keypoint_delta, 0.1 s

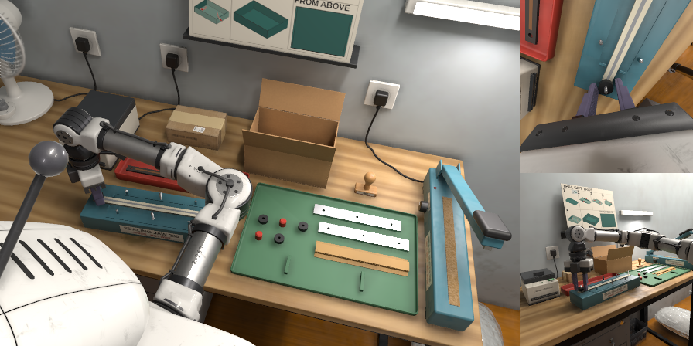R -361 868 699, 0 100 -1, 45 -1 -89, 32. Base. Camera 945, 4 74 67, 100 -5 0

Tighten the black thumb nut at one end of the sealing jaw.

R500500499509501488492501513 B500500500
